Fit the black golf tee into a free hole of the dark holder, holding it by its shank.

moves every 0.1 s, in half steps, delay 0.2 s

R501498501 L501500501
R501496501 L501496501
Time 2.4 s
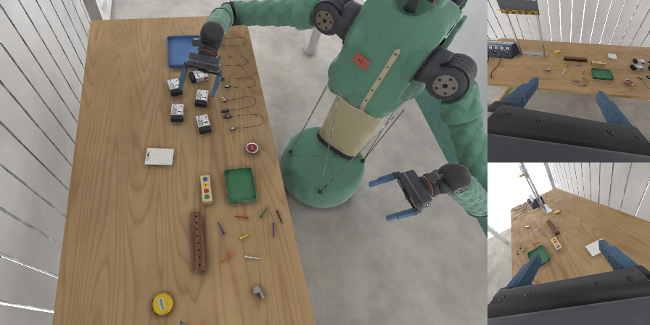C561 R473719441478543412404504526110e501753599 L615718342409534479484518597110e760780369

R501490501e499490499 L501490501e499490499
R501480501e500480500 L503480500e499480501
R501468501e500470500 L504470501e500470503
R501460501e499462499 L503462503e500462500
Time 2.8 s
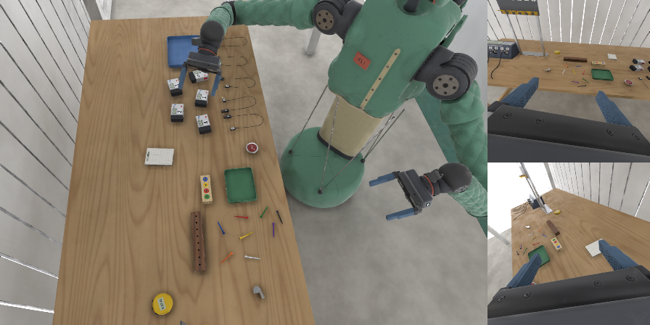C561 R473717441478543412404504526110e501752599 L615716342409535479484518597110e760779368

R501452501e497454497 L501454501e498456496
R501446501e494450497 L501446501e495452490
R503448500e494452497 L501448501e497452492
R503454500e499454499 L501454501e498454496
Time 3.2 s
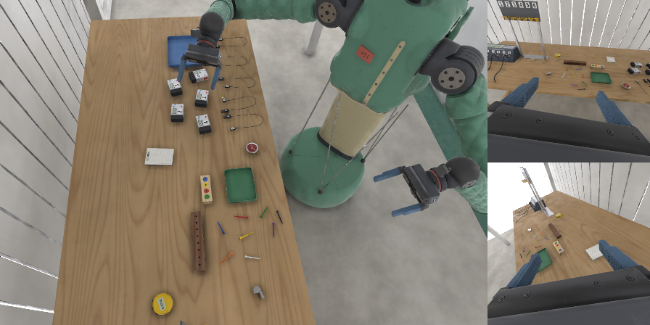C561 R473708441478543412404504526110e501744599 L615707342409535479484518597110e760771368

R503458503e500456500 L503458500e500458500
R503462503e500460500 L503462500e499462501
R501458501e499460499 L501458501e499460499
R501458501e499458499 L501458501e500460500
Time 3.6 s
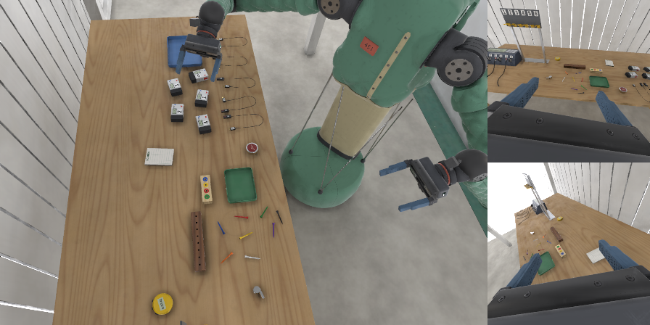C561 R473699441478543412404504526110e500735599 L615697342409535479484518597110e760762367

R501458501e499458499 L501458501e500458500
R501456501e499456499 L501456501e499458499
R501456501e499456499 L501456501e499458501
R503456503e500456500 L503458503e499458501
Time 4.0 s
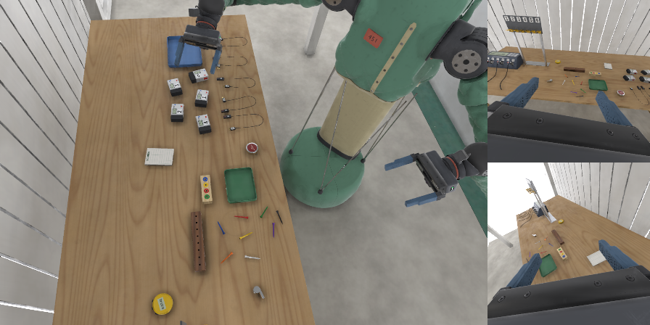C561 R473690441478543412404504526110e500726599 L615688342409535479484518597110e759753367

R503454503e499456499 L504456501e500456500
R501454501e497456497 L503456500e499456499
R501456501e499456499 L501456501e499458499
R501458501e499458499 L501458501e500458500
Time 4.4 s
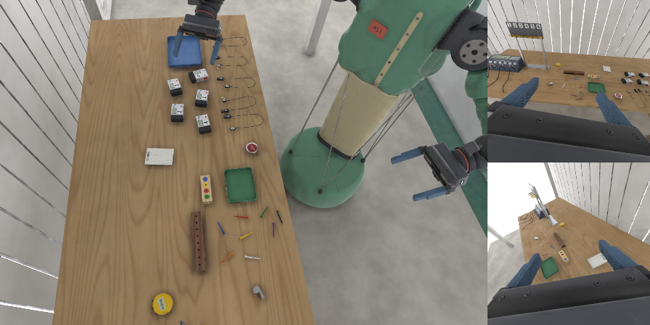C561 R473680441478543412404504526110e500716599 L615679342409535479484518597110e760744368

R504456501e499458499 L503458503e499458499
R503458500e499458499 L501460501e500460500
R501460501e499458499 L501458501e497460500
R501456501e499456499 L503456500e499456499
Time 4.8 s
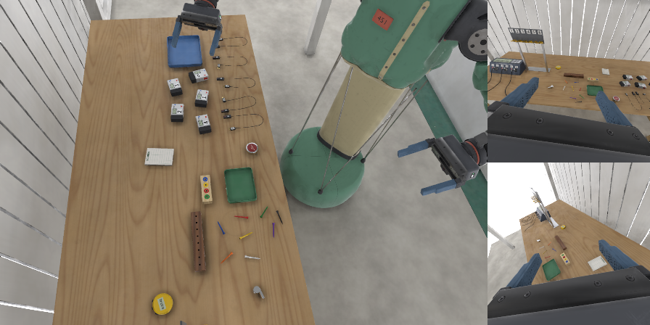C561 R473671441478543412404504526110e500707599 L615670342409535479484518597110e760734367

R503456503e499458499 L504458501e500458500
R503460503e500460500 L503462503e500460503
R501470501e504464501 L501470501e500466508
R501480501e503476500 L501480501e500476508
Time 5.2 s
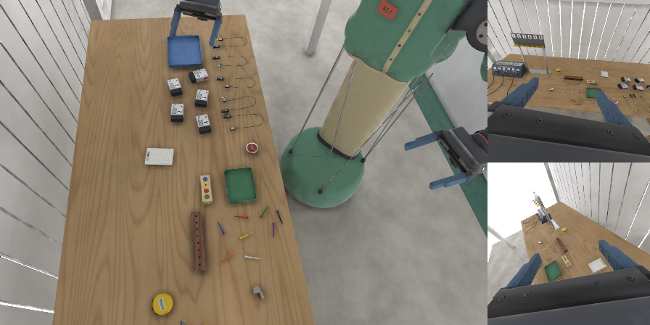C561 R473662441478543412404504526110e500698599 L615661342409535479484518597110e760725368

hold
hold
hold
L503496500
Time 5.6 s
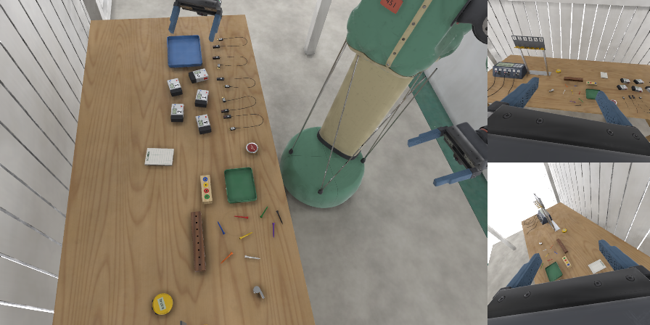C561 R473659441478543412404504526110e501693600 L615658342409535479484518597110e760720369

hold
R504498501500500500460
R510506495500498500460
R519516485501496501460
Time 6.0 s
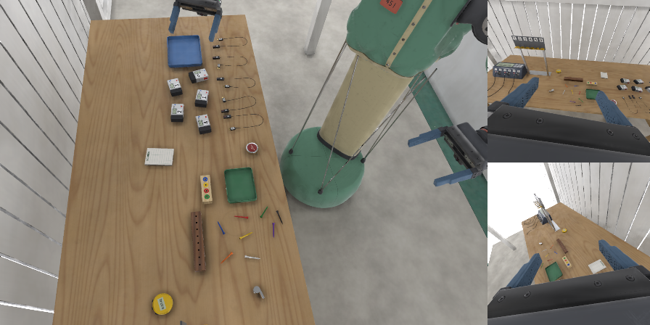C561 R473659441478543412404504526110e501693600 L615658342409535479484518597110e760720369

R534534469503492500460
R550552454506488500460
R558564445506488500460
R561566442504488501477
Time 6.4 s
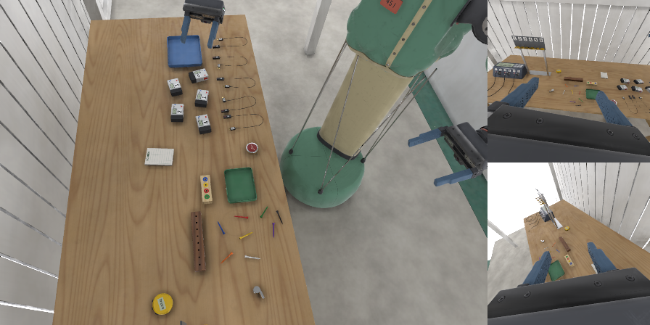C561 R478665436482544412403504522062e500694598 L615658342409535479484518597110e760720369

R561568442504488501500
R564570442506488500500 L503498503
R561568442506488500500
R562570440504486501500
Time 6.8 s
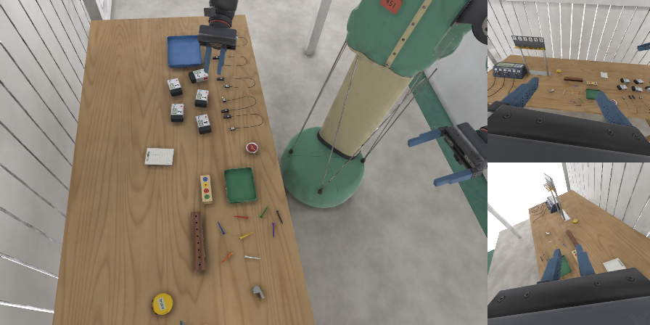C561 R490680423489547413401502514028e499702588 L615658342409535479484518597110e760720369

R562572440504486501500
R561572442506488500500
R558570442506488500500
R561572442506488500500
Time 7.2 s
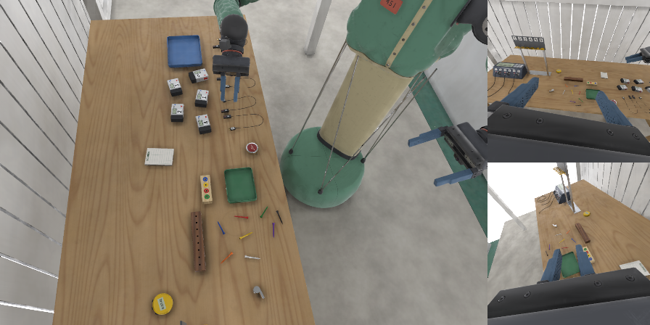C561 R503695410497551414400502504028e501714575 L615658342409535479484518597110e760720369

R557570443504488501500
R557570443504488501500
R558574442504488501500
R557572443504488501500
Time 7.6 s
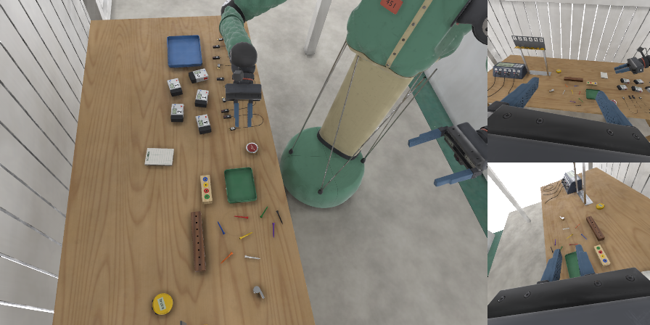C561 R515711397505554416400501495028e505725562 L615658342409535479484518597110e760720369

R555574442504488501500
R554574444504488501500
R552574445504488501500
R551574446504488501500
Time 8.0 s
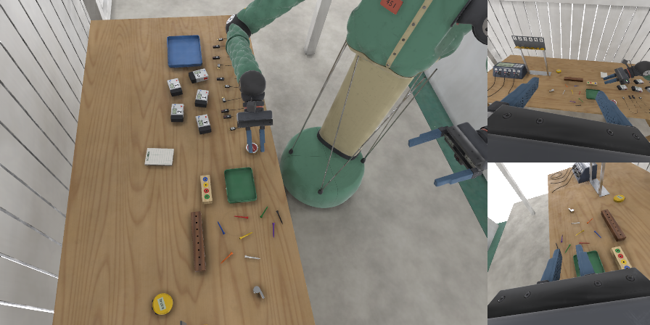C561 R527727384512557419401501486028e510734549 L615658342409535479484518597110e760720369

R551578444506488503500
R550578442506488503500
R548578444504488501500
R545582447504488501500
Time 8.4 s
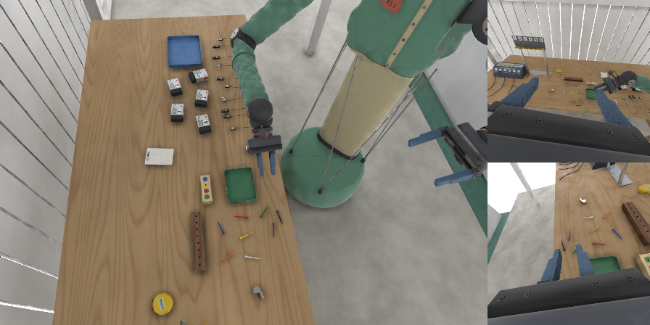C561 R538743371518560422403500478028e516741537 L616658342409535479484518597110e760720369

R539580451504488501500
R536578451503488503500
R525564461503492503500
R517552472501494501500
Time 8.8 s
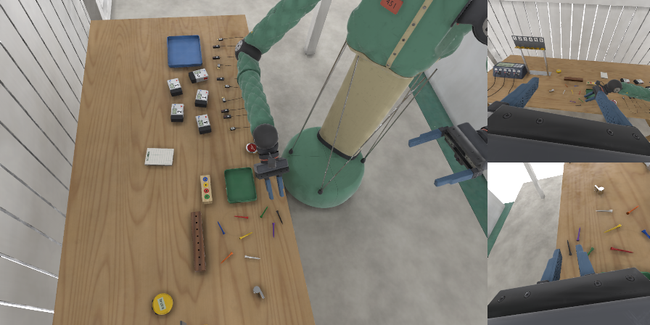C561 R548761359525563426405500469028e521745525 L616658342409535479484518597110e760720369

R509534484
R503516494
R501504499500500500500
hold
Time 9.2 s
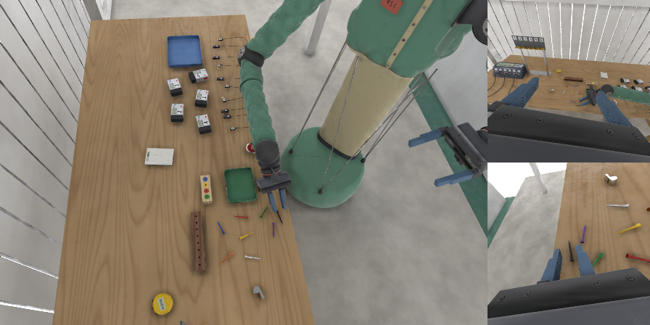C561 R551771353527564428406499465028e524746518 L616658342409535479484518597110e760720369

R499500501
hold
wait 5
R500498506
hold
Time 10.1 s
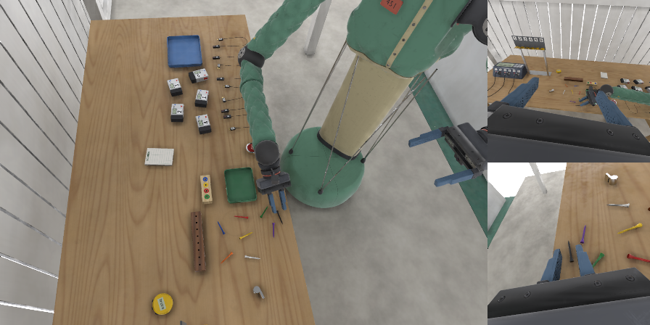C561 R551772353527564428406499465028e525747517 L616658342409534479484518597110e760720369

hold
hold
R503510494
R506522487
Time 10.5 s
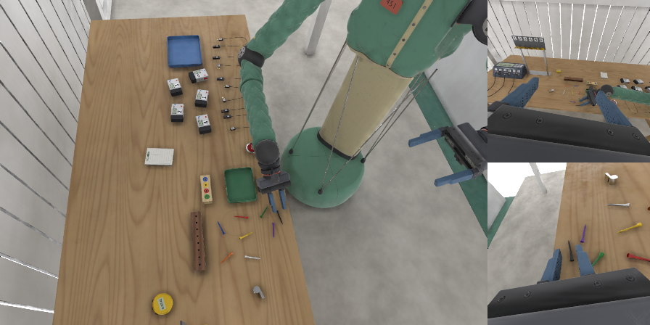C561 R551771353527564428406499465028e525747518 L616658342409534479484518597110e760720369

R506528487
R504528490
R501520496
R501510501
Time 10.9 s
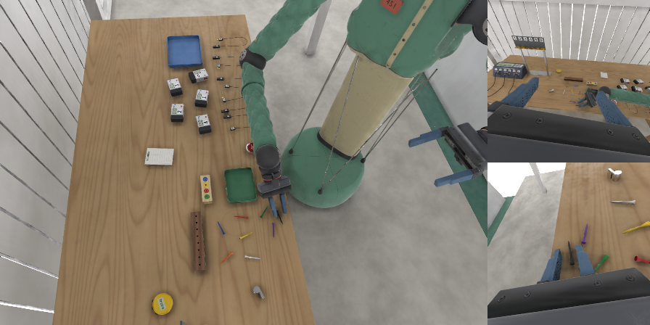C561 R552776350527564428406500465028e526748515 L616658342409534479484518597110e760720369

R500502503
hold
hold
R500498503500500500472
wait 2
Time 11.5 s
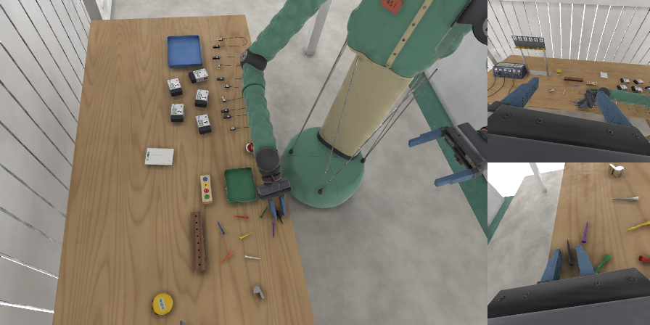C561 R552778350527564428406500465028e527748515 L616658342409534479484518597110e760720369

hold
hold
R499486501501500501500
R496474502503498503500
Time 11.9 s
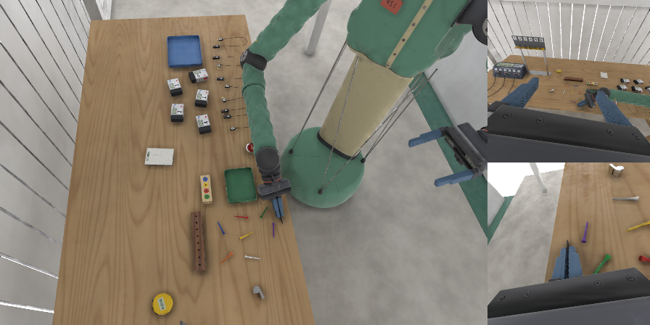C561 R552778350527564428406500465003e527748515 L616658342409534479484518597110e760720369

R489462501506492511500
R482458500509484519500
R473458497515480525500
R467464495517478526500
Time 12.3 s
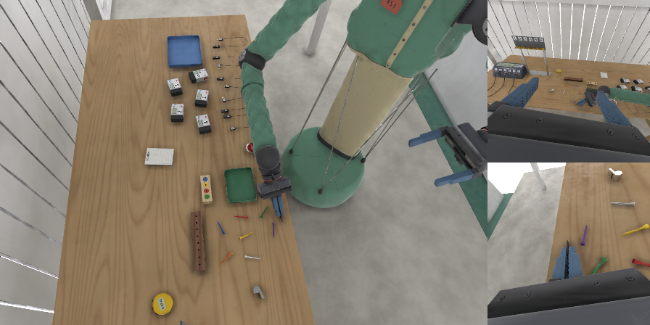C561 R551774350526566430407497463003e524746513 L616658342409534479484518597110e760720369

R461468492517478529500
R454470491517478529500
R451474491517478529500
R451478491516478528500
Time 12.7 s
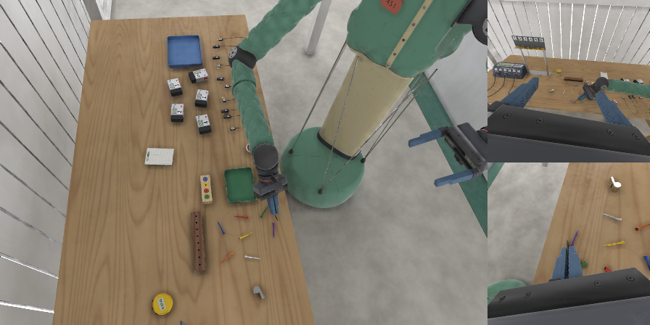C561 R544766348522578442416484448003e513735504 L616658342409534479484518597110e760720369

R448480488517478529500
R448484488517478529500
R447486487517478529500
R447488487516478528500
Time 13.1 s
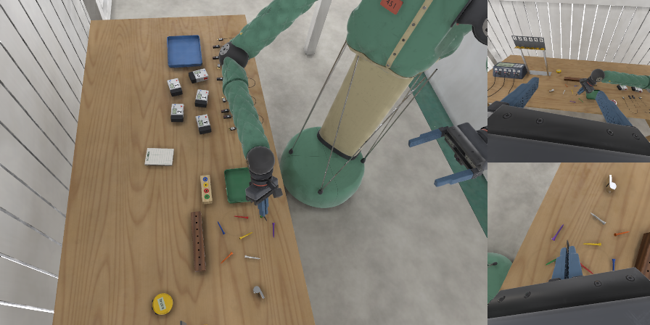C561 R534761345512588455430475433003e504724494 L616658342409535479484518597110e760720369

R447488487516480528500
R446490489517480529500
R444492487517478529500
R444494487517478529500
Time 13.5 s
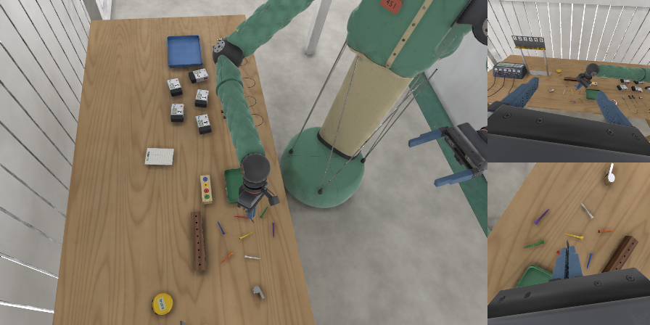C561 R522759342499594467448471419003e499713484 L616658342409535479484518597110e760720369

R441494487517478529500
R444496487516478528500
R445496486516478528500
R445498486514478529500
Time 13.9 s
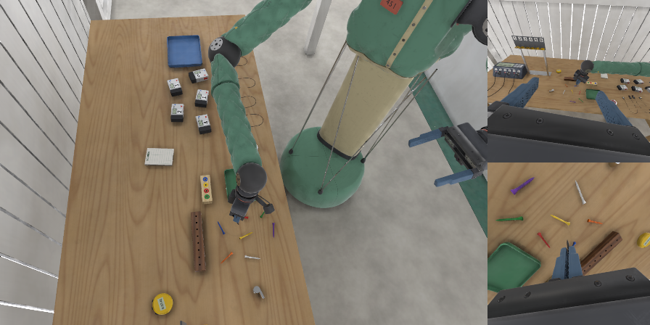C561 R510758339483596478469474409003e496703475 L616658342409535479484518597110e760720369

R444500487514480529500
R443502486517480529500
R444502484517478529500
R447506484516478528500
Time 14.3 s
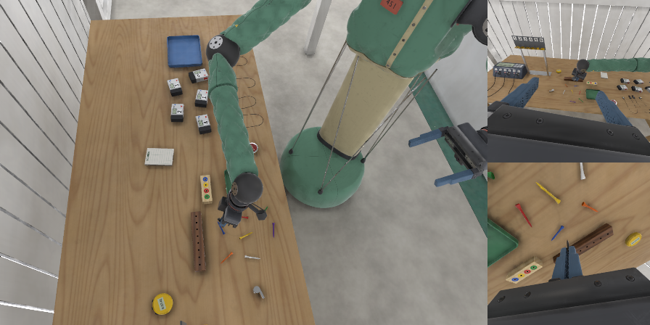C561 R498758335467593485489480403003e496695468 L616658342409535479484518597110e760720369

R445512486514478529500
R450514487514480526500e517492469
R463520491511484521500
R473522494508488515500
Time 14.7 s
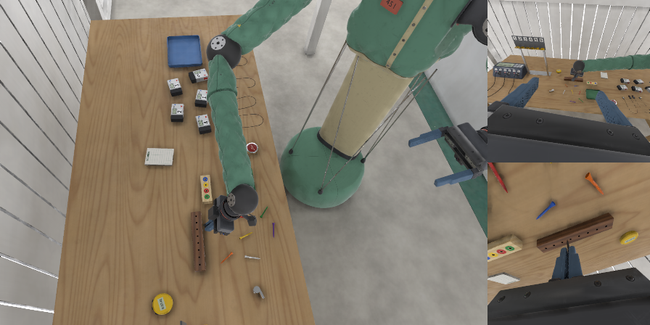C561 R486760331450586489508492401003e497689460 L616658342409535479484518597110e760720369

R487516496503494508500
R496508502500498503500
hold
R499500504500500500500
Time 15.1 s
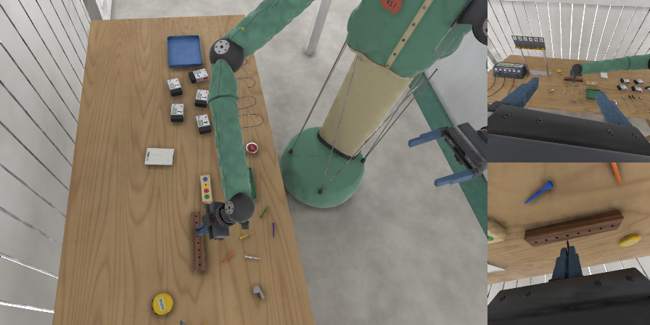C561 R480764329441580490517500401003e499689457 L616658342409535479484518597110e760720369

hold
hold
hold
R500500503
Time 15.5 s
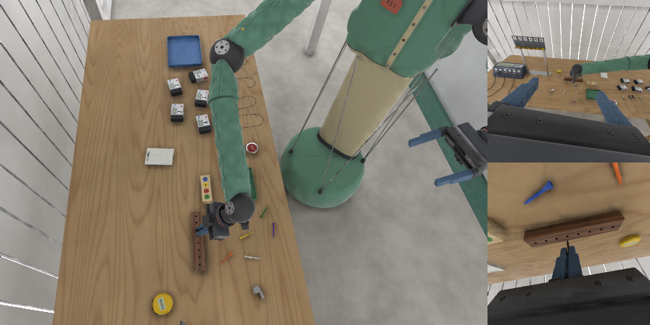C561 R480765329441580490517500402003e499689457 L616658342409534479484518597110e760720369

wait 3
R499500501
R499504499
R500508500
R500508503
R500508503
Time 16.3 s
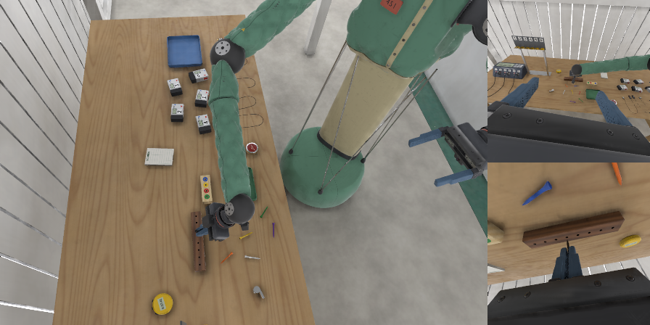C561 R480765329441580490517500401003e500689456 L616658342409534479484518597110e760720369

R500510503
R500514503
R500514503
R500516503
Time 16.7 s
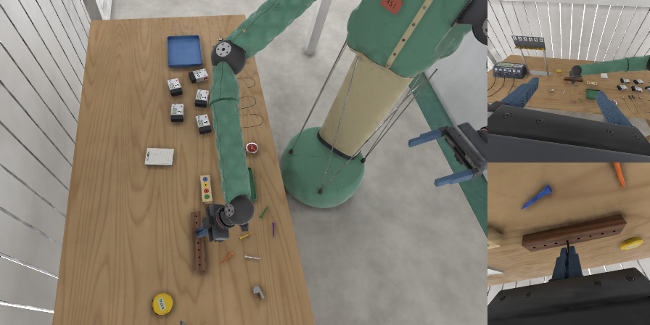C561 R480768329441580490517500401003e501690456 L616658342409534479484518597110e760720369

R500514503
R500512503
R500510503
hold
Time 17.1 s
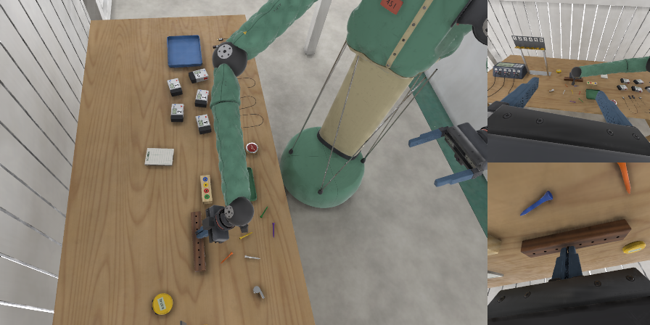C561 R480771329441580490517500401003e502691455 L616658342409535479484518597110e760720369

hold
hold
R500500503500500500527
hold
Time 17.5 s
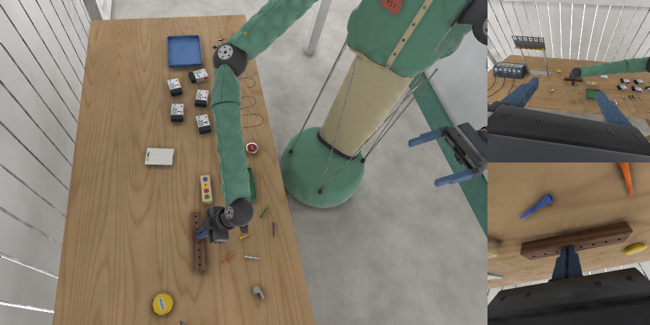C561 R480772329441580490517500402003e502692455 L616658342409534479484518597110e760720369

hold
hold
hold
R503492503
